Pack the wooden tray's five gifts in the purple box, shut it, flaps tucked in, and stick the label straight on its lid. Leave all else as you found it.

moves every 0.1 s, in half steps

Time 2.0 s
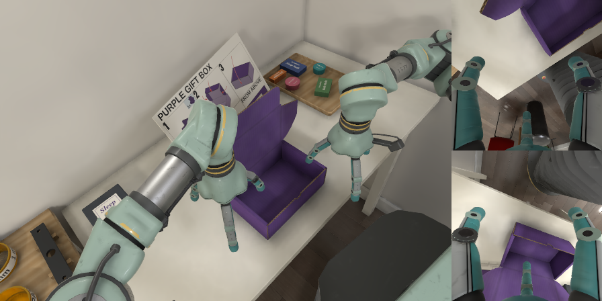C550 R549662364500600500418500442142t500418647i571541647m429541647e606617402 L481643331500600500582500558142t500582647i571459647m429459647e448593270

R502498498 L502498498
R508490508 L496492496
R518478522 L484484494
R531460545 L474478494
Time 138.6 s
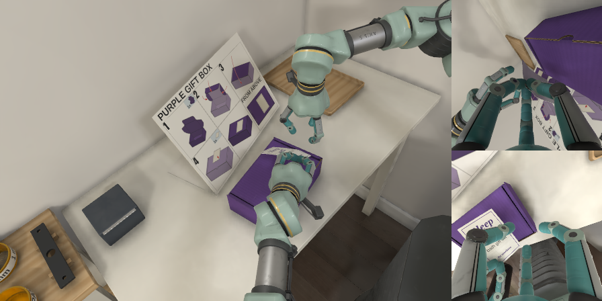C550 R531656392500600506599500485048t500468647i527516647m473516647e599597399 L522658369528542587472590466000t500507646i506495646m494496646e500623248

hold
hold
hold
hold
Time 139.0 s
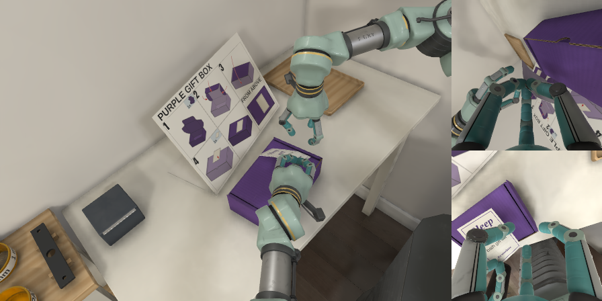C550 R530657391501600506599500486048t500468647i527516647m473516647e600597400 L521658368527541587473590465000t500507646i506495646m494496646e502623247

hold
hold
hold
hold
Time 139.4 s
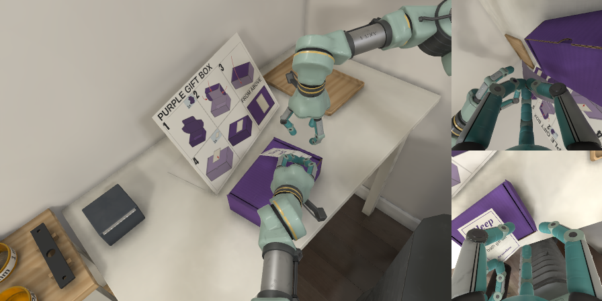C550 R531656392500600506599500486048t500468647i527516647m473516647e600597400 L522658368527542587473590465000t500507646i506495646m494496646e502623247

hold
hold
hold
R492500496500494500500 L498512496
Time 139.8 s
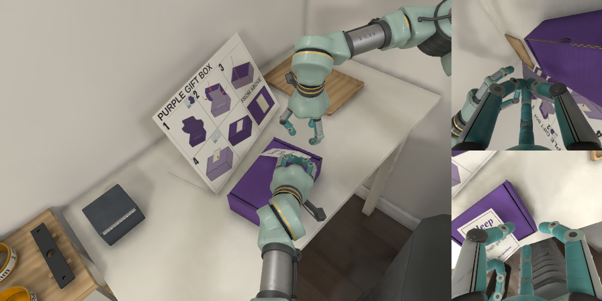C550 R530656392501600506599500486048t500468647i527516647m473516647e600597400 L522658368527542587473590465000t500507646i506495646m494496646e502623247

R482504494500486500500 L492526496
R466510491500476500500 L488538494500498500500
R454512489502468500500 L486540494
R448514487502464500500 L488538494498498502500
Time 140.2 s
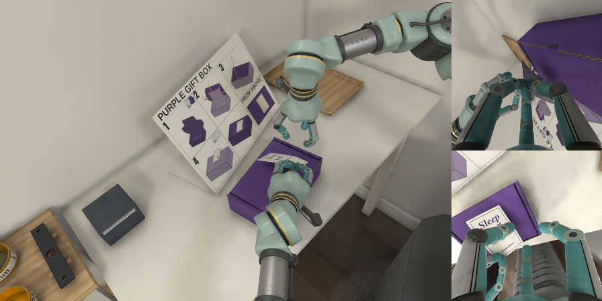C550 R525658390500600506600500499048t500468647i527516647m473516647e595599398 L520664367526542587473590465000t500507646i506495646m494496646e501627246

R448514487502462500500 L490536496494498504500
R448516487502462500500 L494528496488498510500
R448516487502462500500 L498524498482500516500
R450522483500466500500 L502516498480500516500
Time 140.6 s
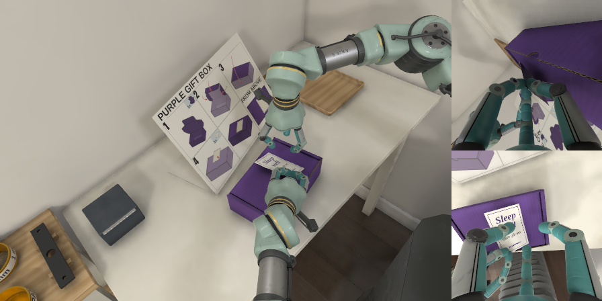C550 R515661388499600507597499523048t500468647i527516647m473516647e586602392 L518670366523548584469586459000t500507646i506495646m494496646e502625248

R454528479500472500500 L500514498482500514500
R462536475500482500500 L500508498488500510500
R472536476 L500502498
R486524482
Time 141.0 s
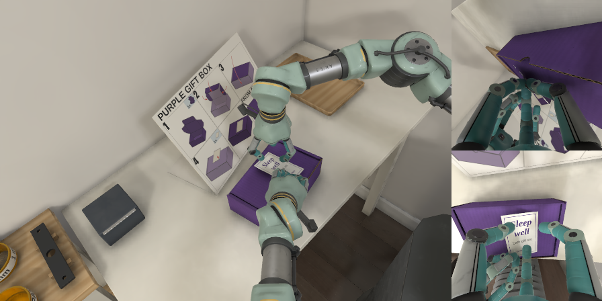C550 R507667384499600507593499536048t500468647i527516647m473516647e579606388 L517673366520557580463580452000t500507646i506495646m494496646e504618252

hold
hold
hold
hold
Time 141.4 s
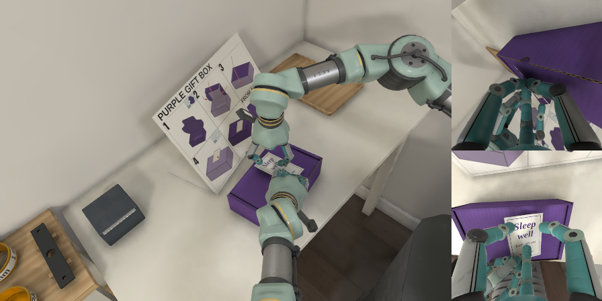C550 R507669383498600507593499536048t500468647i527516647m473516647e578607388 L517673366520557580463580452000t500507646i506495646m494496646e504618252

R502508498 L502496498t500493496i491506494m509506494
R500518496 Lt500498499i497502498m503502498
R500526496 L502494498t500501500i501500500m499500500
R500526496 Lt500502500i502499500m498499500
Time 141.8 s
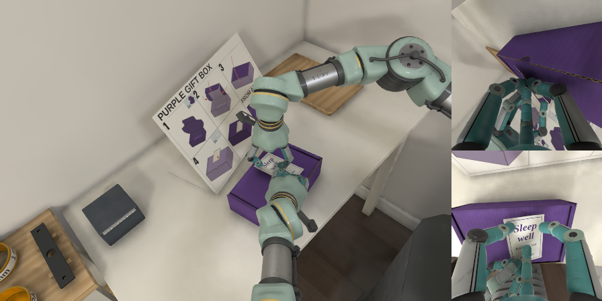C550 R506671383498600507593499536048t500468647i527516647m473516647e578609388 L517673366520557580463580452000t500508646i506495646m494496646e504618252

R500526498 Lt500503500i503498500m497498500
R502524498 L504494498t500504500i503498500m497498500
R502522498 Li503498500
R502522500m499500500 Lt500501499
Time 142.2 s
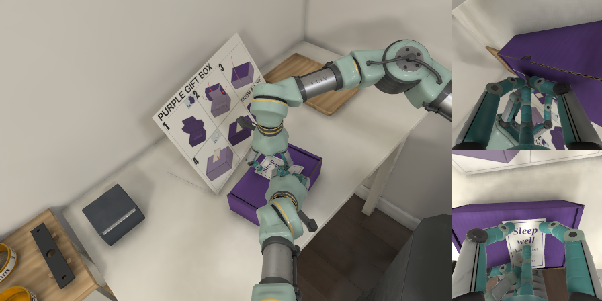C550 R506675383498600507593499536047t500469647i527516647m473516646e577611389 L517672366520557580463580452009t500515648i509493646m490494646e504618252

R502522500502500500500
Rt500499500 Lt500497498
Lt500496498
Rt500498501m498499502 Lt500496498
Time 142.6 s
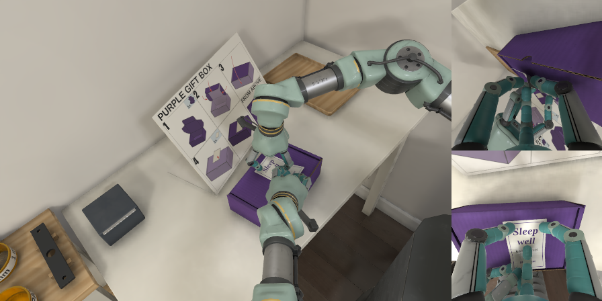C550 R506675383497600507594500535047t500469646i527516647m473517645e577611390 L518672366520557580463580452011t500516647i511492646m490493646e504618252

Lt500496498
R500498500500500500500 Lt500496498
Rm497498503 Lt500495498
Rt500498501 Lt500496498
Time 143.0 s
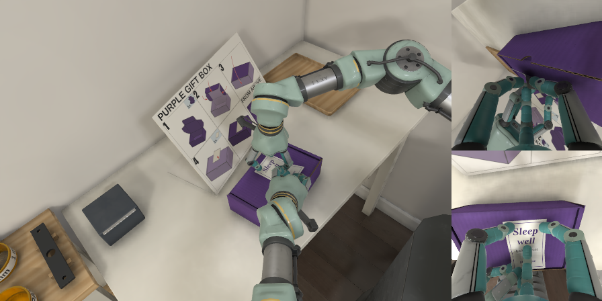C550 R506675383497600506594501535048t500468647i527516647m473517646e577611390 L517672366520557580463580452009t500513646i511492646m490493646e504618252

L502496498t500497498
Rt500501500
R502498498500500500500m498497501
hold
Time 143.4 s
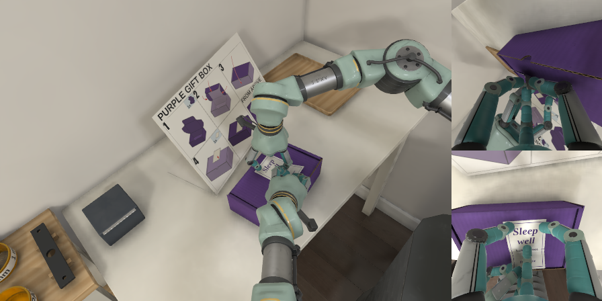C550 R506675383497600506593500536048t500468647i527516647m472516647e577611389 L517672366520557580463580452009t500513645i511492646m490493646e504618252

R502498498 Lt500498499
hold
hold
Rm499500500 Lt500499500
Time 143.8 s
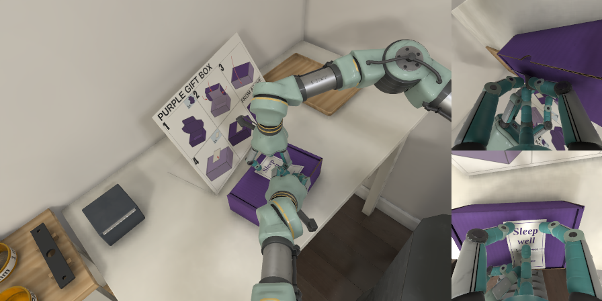C550 R506675383498600506593500536048t500468647i527516647m472515648e577611389 L517672366520557580463580452009t500512645i511492646m490493646e504618252

hold
Rm499500500
Rm499500499
Rt500497500i503501500m497502499 L504496496t500506501i506497500m494497500
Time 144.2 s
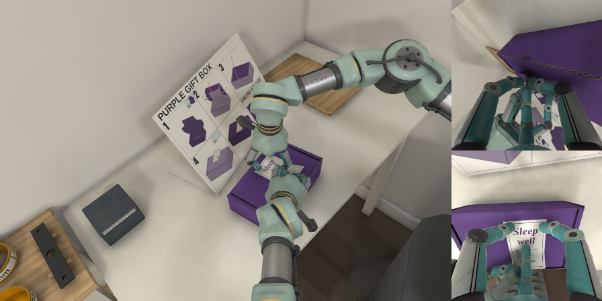C550 R506675383498600506593500536048t500468647i527516647m472515647e577611389 L517672366520557580463580452009t500512645i511492646m490493646e504618251

Rm496502499 L506496490t500518501i513493500m486492500
Ri502501500m498502500 L510494480t500528500i520490500m479489500
Rm500501500 L515494468t500530499i518491501m482490501
L517492458t500524498
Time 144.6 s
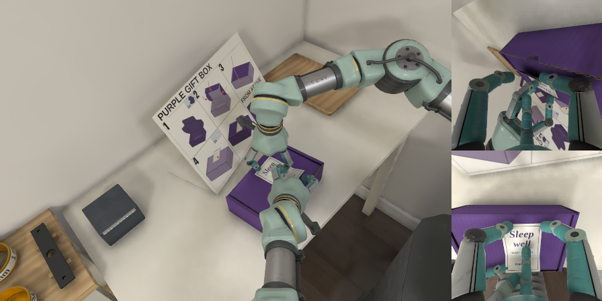C550 R506675383497600506593500536054t500465647i530517647m469517647e577611389 L518671364520556580463580453047t500532645i527484646m472484646e505616249

R502496498 L517496446t500520499
L511494438t500517501i502499500
L499484426t500514502
R504502496500504500500 L483468418t500511503
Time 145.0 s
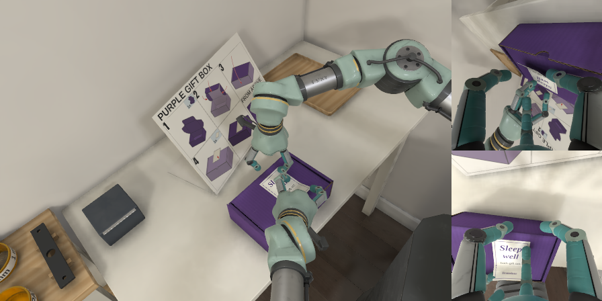C550 R506675383497600506594500535053t500465647i530517647m469517647e577611389 L520668352520557580463580453065t500546644i532481647m467481647e506612240

R512514486504514498500 L467450415
R520522478504526498500m501501500 L457434421t500501502
R524522470504536500500 L453424425t500495502
R527518468500542502500m496504503 L451424435t500488501
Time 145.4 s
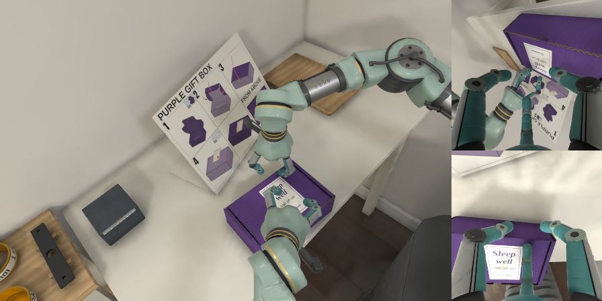C550 R508676379499600507597500523047t500465647i530517647m479513642e578610390 L513658339520557580463580452067t500550647i533481647m467481647e507614222

R527512464500544502500m490506506 L457434447t500488500
R529508464500542500500m484508508 L469448459
R530506472500538500500m479510508 L482468476
R534506487500532500500m476511508
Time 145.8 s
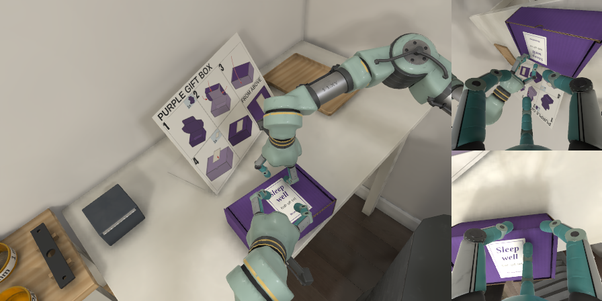C550 R513676374500600507600501497045t500465647i531517647m482513643e580609391 L507648331520557580463580452060t500539647i533481647m467481647e508615214

R540508517500520500500m475511507 L500496498
R545510539m476512506
R549512553m478515505
R541516555m484519505
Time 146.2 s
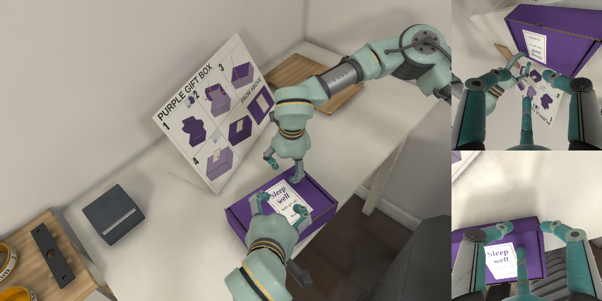C550 R519675379499600506599502488058t500465647i530517647m459509646e586608397 L506648330520557580463580452059t500538647i533481647m467481647e508615214

R513518546m491520504
R484520526m498519503
R466522495m506517503
R460522469m512512502
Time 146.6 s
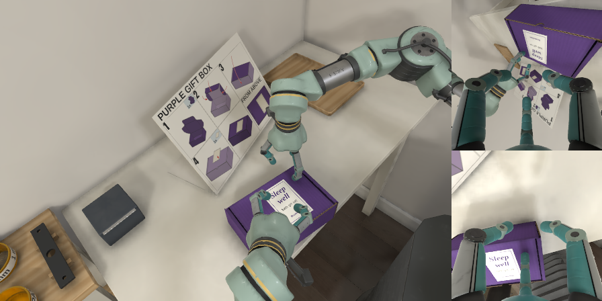C550 R516675382500600504599500487065t500465647i530517647m455526648e586609397 L506648330520557580463580452059t500538647i533481647m467481647e508615214

R461522453m514505501
R461522457m511499501
R462520487m506495501
R472516520m499488503
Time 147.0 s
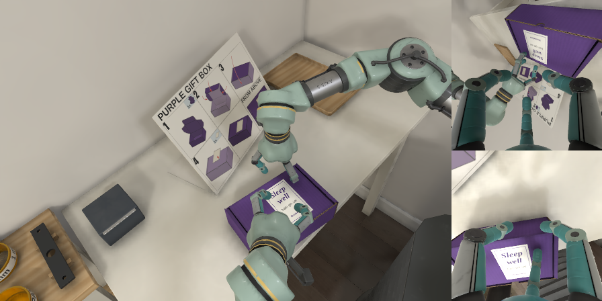C550 R510675377502600505599499488061t500465647i530517647m476540645e578610390 L507648330520557580463580452059t500538647i533481647m467481647e508615215

R495514546m496483503
R521514558m497479503
R537516567506502504500m502475502
R539510563m506479500
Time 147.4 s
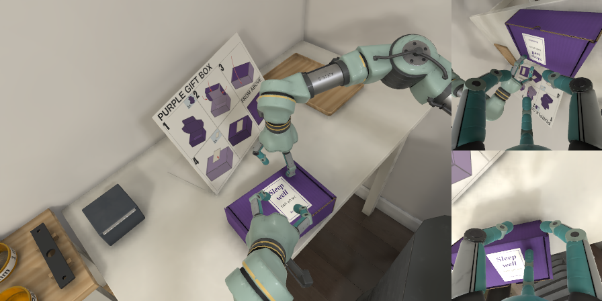C550 R512675383502600504599499488060t500465647i530517647m464527648e581610393 L506648330520557580463580453059t500538647i533481647m467481647e508615214

R531494549m510483499
R523468532m513487498
R528428516m510491498
R540392509m501502500
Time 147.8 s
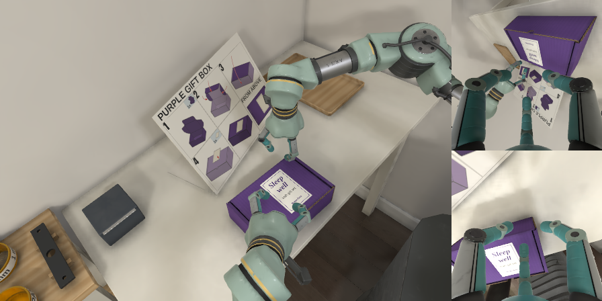C550 R517668391501600507599500487049t500465647i530517647m474508646e587607396 L506649331520557580463580452059t500538647i533481647m467481647e508615214

R550378507m497507500
R550382509m496508501
R542402509m497505500
R530424508
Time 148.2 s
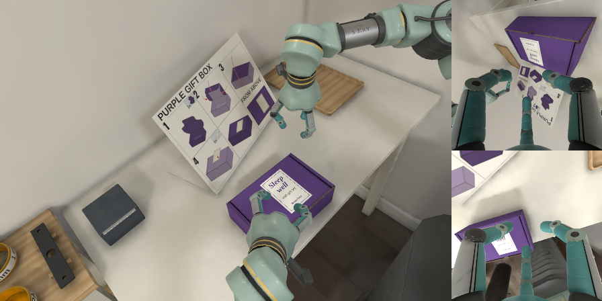C550 R526648392500600507599501488053t500465647i530517647m471516647e595595395 L506648330520557580463580452059t500538647i533481647m467481647e509615214

R518456504
hold
hold
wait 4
L504498502
